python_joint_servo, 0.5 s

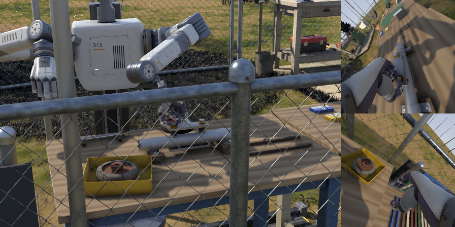R joints 99 47 -80 101 -111 82 -127, 609 -205 223, 0 0 -100, 100 0 0, 45, tips 15 17 124, 24 76 126, 6 77 125, -10 40 66, -21 39 59. L joints 108 14 -121 72 103 -107 160, 585 175 103, 0 0 -100, 35 -94 0, 6, tips 18 -31 106, 18 -61 108, 6 -44 73, -10 -40 66, -21 -39 59. Torso joints 595. Base. Camera 2090 -86 651, -94 16 -31, 17 98 -2
right.servo_j([1.720, 0.828, -1.403, 1.762, -1.938, 1.437, -2.208])
right.gripper.move(0.045)
right.move_thumb(0.015, 0.017, 0.124)
right.move_index(0.024, 0.076, 0.126)
right.move_middle(0.006, 0.077, 0.125)
right.move_ring(-0.010, 0.040, 0.066)
right.move_little(-0.021, 0.039, 0.059)
left.servo_j([1.888, 0.244, -2.114, 1.256, 1.801, -1.859, 2.787])
left.gripper.move(0.006)
left.move_thumb(0.018, -0.031, 0.106)
left.move_index(0.018, -0.061, 0.108)
left.move_middle(0.006, -0.044, 0.073)
left.move_ring(-0.010, -0.040, 0.066)
left.move_little(-0.021, -0.039, 0.059)
torso.move(0.595)
base.move(0.000, 0.000, 0.000)

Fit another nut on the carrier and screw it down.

right.servo_j([1.721, 0.827, -1.403, 1.759, -1.937, 1.438, -2.209])
right.move_ring(-0.010, 0.040, 0.065)
right.move_little(-0.021, 0.039, 0.058)
left.servo_j([2.021, 0.446, -2.165, 1.733, 1.363, -1.477, 2.162])
left.gripper.move(0.000)
left.move_thumb(0.018, -0.038, 0.104)
left.move_index(0.019, -0.052, 0.105)
left.move_middle(0.007, -0.044, 0.068)
left.move_ring(-0.010, -0.040, 0.060)
left.move_little(-0.020, -0.039, 0.055)
